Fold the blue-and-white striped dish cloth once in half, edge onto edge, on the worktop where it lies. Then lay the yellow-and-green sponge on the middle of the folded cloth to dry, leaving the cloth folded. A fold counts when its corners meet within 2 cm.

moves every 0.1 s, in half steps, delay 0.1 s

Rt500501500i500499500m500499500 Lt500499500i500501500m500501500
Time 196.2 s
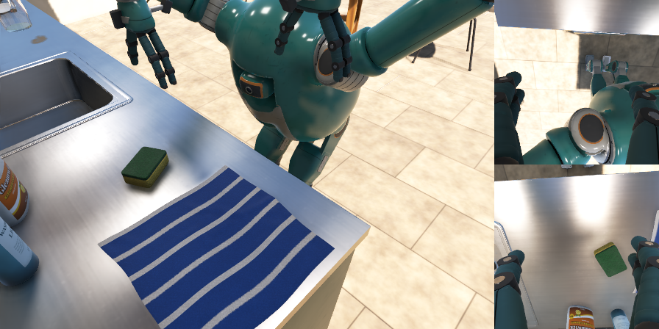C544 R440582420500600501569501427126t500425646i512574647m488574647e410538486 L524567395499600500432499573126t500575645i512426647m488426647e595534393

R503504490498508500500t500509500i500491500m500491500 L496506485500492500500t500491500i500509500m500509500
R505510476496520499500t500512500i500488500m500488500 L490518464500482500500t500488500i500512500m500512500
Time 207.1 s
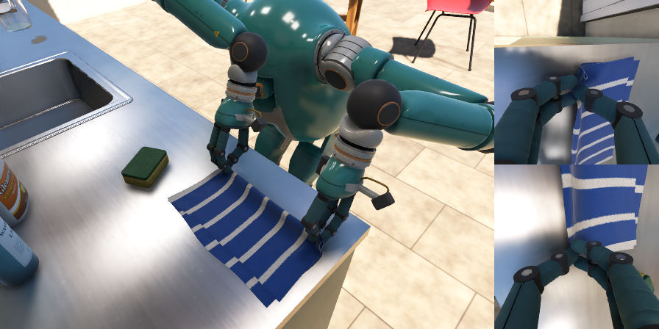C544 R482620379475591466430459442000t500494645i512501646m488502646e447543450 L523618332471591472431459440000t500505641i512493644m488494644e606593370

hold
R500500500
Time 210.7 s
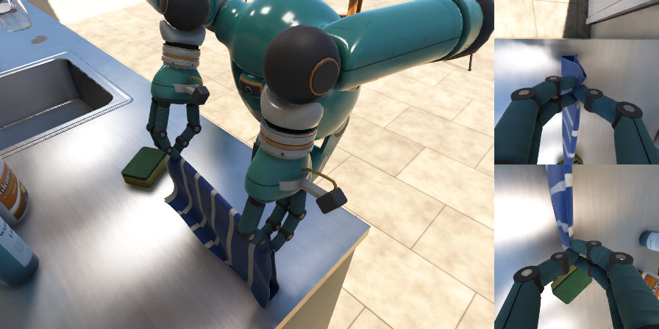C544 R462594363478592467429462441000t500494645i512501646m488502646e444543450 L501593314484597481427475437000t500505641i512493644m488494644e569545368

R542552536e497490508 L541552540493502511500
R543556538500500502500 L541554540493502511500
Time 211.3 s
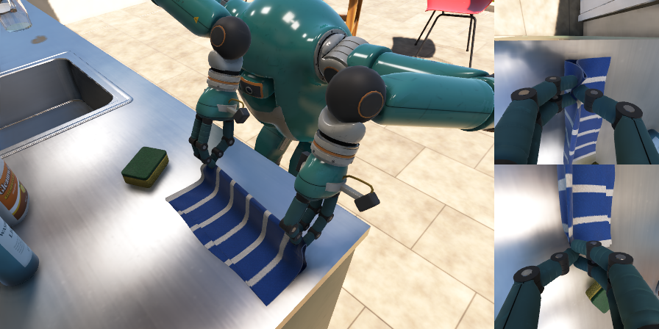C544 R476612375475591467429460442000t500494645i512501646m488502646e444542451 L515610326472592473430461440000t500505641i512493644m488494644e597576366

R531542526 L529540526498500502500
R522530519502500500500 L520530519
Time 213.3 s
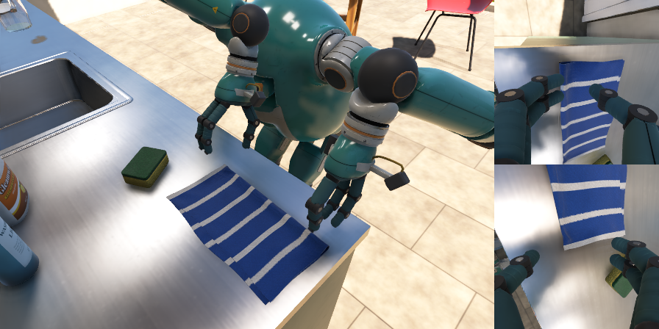C544 R482607384475590465423460450087t500446645i512550647m488550646e441541453 L526605331473593474430463439030t500524646i512477647m488477646e603588368

R455460518486532484500 L551446452510500487500
R451464518486530484500 L555454449512500487500
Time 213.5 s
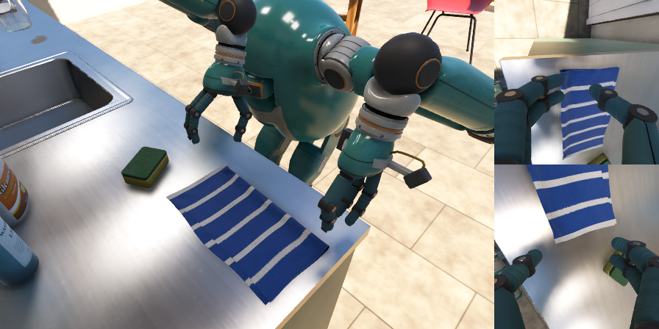C544 R477603386477590464416463461084t500448645i512550647m488550646e436539457 L530599327476595478428467438030t500524646i512477647m488477646e602583367

R445470517488530482500 L555462447511500489500
R443474517488530482500 L555468449509500489500
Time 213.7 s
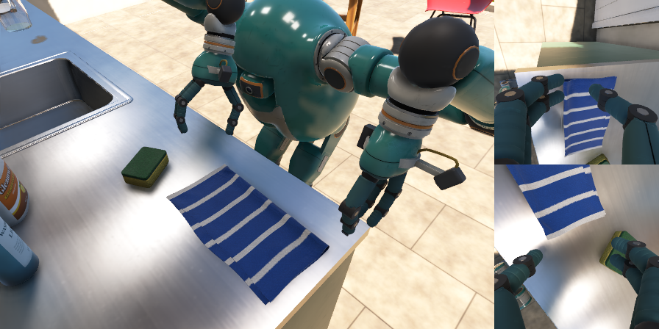C544 R472599388478589461410466474084t500449645i512550647m488550646e431537462 L536594321480596482427473437030t500524646i512477647m488477646e600579367

R442480515488530482500 L548476456507500489500
R440484514488530484500e458496545 L539482465505498491500
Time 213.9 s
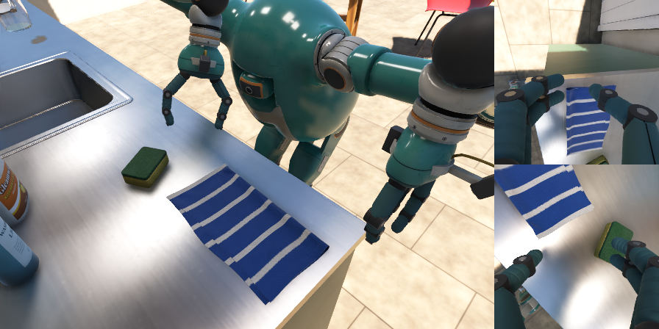C544 R466596390479589460405471485084t500449645i512550647m488550646e426537467 L542591316484598486426479436030t500524646i512477647m488477646e598575366

R438488512490530483500e460498545 L521492479
R438492510490530483500 L507498493
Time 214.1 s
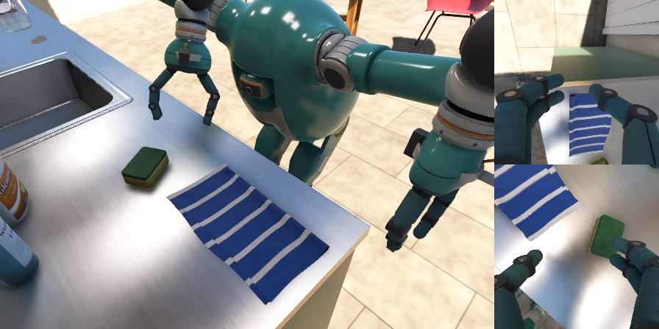C544 R459594391480588458403477497084t500449645i512550647m488550646e421536471 L546588312487598489426483436030t500524646i512477647m488477646e596571366

R436502508488530482500
R437510506488530482500
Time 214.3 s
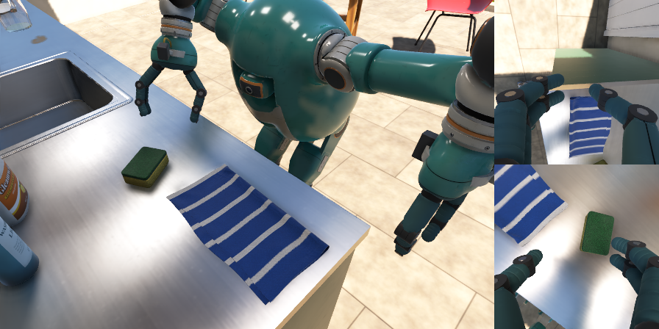C544 R453593393481588457402484509084t500449645i512550647m488550646e417537476 L547588311488599489426483435030t500524646i512477647m488477646e596570366

R445522501490530481500
R458530495490526483500
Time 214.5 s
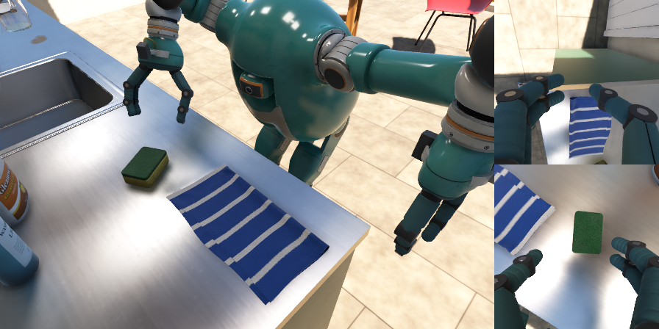C544 R446594393482587454403491521084t500449645i512550647m488550646e412539480 L547588311488599489426483435030t500524646i512477647m488477646e596570366

R477522493493516491500
R492510497498506498500
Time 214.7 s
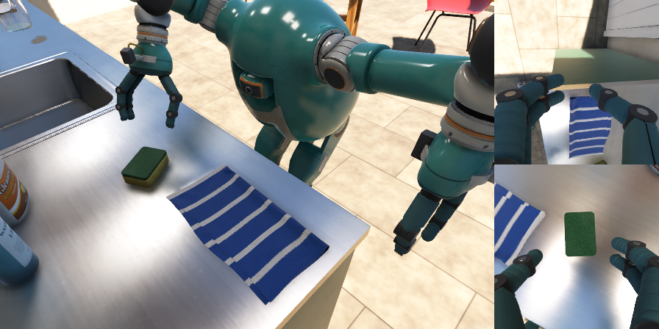C544 R441597393483587453405499531084t500449645i512550647m488550646e409542482 L547588311488599488426483435030t500524646i512477647m488477646e596570366

hold
hold
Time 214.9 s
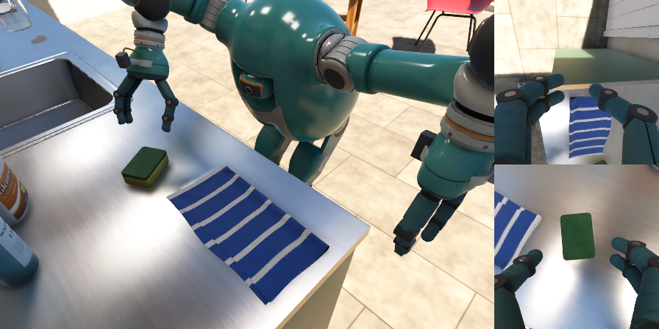C544 R440598392483586453406500534084t500449645i512550647m488550646e409542482 L547588311488599488426483435030t500524646i512477647m488477646e596570366

R497520494500498500500
R492542485500496500500
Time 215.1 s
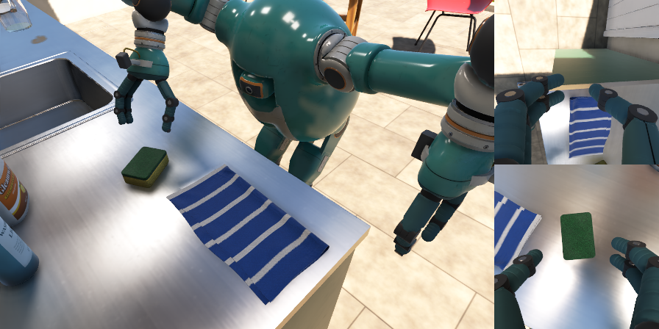C544 R440598393483587453406500534084t500449645i512550647m488550646e409542482 L547588311488599488426483435030t500524646i512477647m488477646e596570366

R489562476500494500500e494526481
R487566472
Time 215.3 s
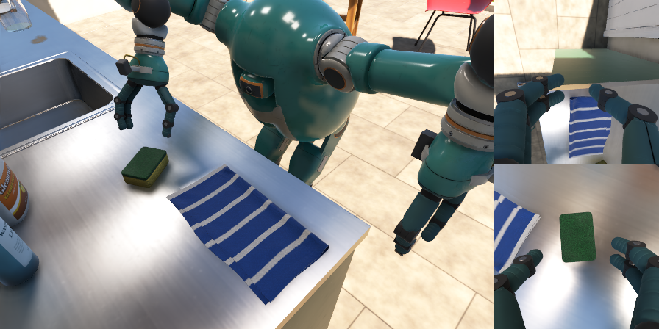C544 R440603391484587453405500532084t500449645i512550647m488550646e408545481 L547588311488599488426483435030t500524646i512477647m488477646e596570366

R489564472500496500500
R491556475
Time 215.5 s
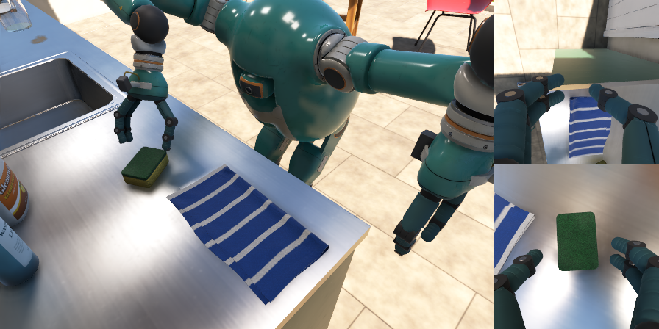C544 R438610388485587452405500530084t500449645i512550647m488550646e407548478 L547588311488599488426483435030t500524646i512477647m488477646e596570366

R494544481
R496532487
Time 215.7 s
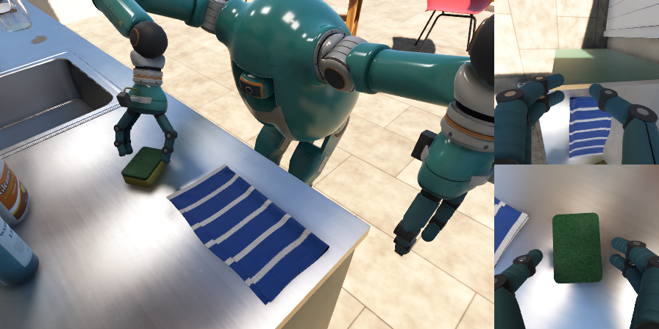C544 R437616385486587452404500529084t500449645i512550647m488550646e407551476 L547588311488599488426483435030t500524646i512477647m488477646e596570366

R499518494
hold
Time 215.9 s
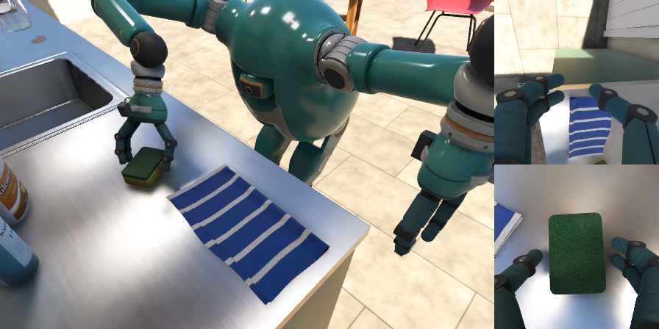C544 R437620384486587452404500529084t500449645i512550647m488550646e407554474 L547588311488599488426483435030t500524646i512477647m488477646e596570366

R500500500
hold
Rt500503500i500496500m500495500
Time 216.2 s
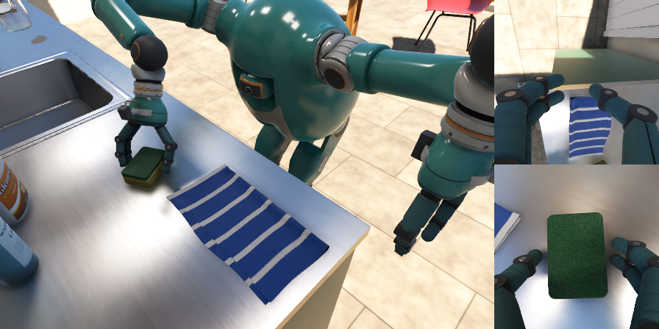C544 R437621384485587452404500529084t500449645i512550647m488550646e407554474 L547588311488599488426483435030t500524646i512477647m488477646e596570366

Rt500511500i500488500m500488500
R500498500i500488500m500488500
Rt500509500i500488500m500488500
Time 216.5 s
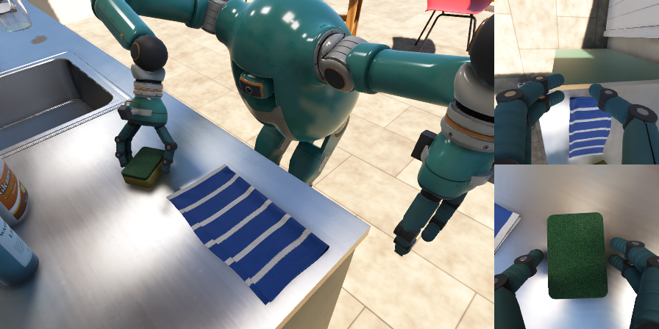C544 R437621384485587452404500529077t500452645i512547647m488546646e407554474 L547588311488599488426483435030t500524646i512477647m488477646e596570366

R500500500t500505500i500489500m500489500
Rt500507500i500495500m500495500
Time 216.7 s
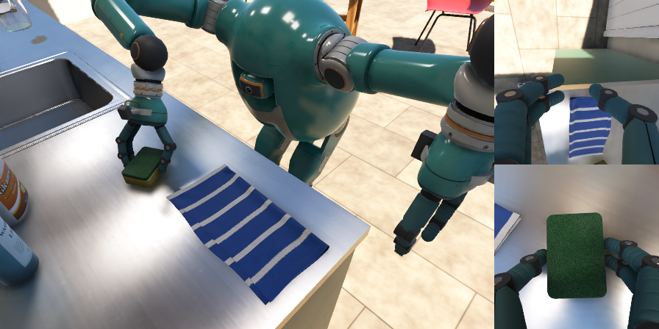C544 R437620384485587452404500529063t500458645i512539647m488539646e407554474 L547588311488599488426483435030t500524646i512477647m488477646e596570366

R500500500t500510500i500495500m500495500
R500500500t500503500m500498500
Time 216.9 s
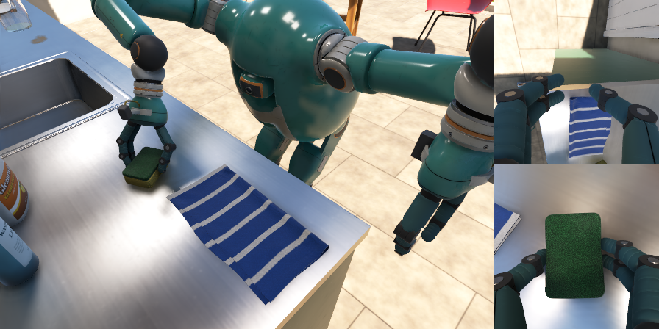C544 R437620384485587452404500529058t500459646i512535647m488535647e407554474 L547588311488599488426483435030t500524646i512477647m488477646e596570366

Rt500509499i500491499m500491499
R500488500t500515496i500486497m500486497
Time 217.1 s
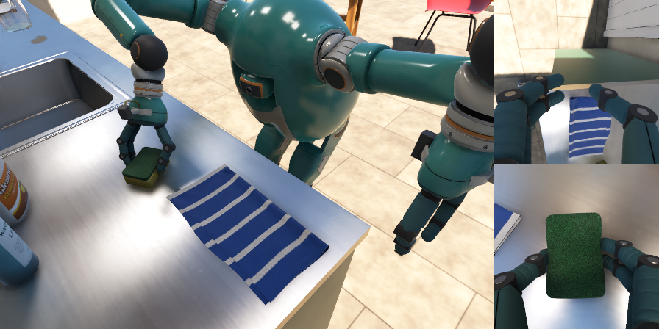C544 R437620384486587452404500529055t500463646i512534647m488535647e407554474 L547588311488599488426483435030t500524646i512477647m488477646e596570366

R500474500t500517496i500485497m500485497
R507458495t500517496i500486497m500486497e512476502
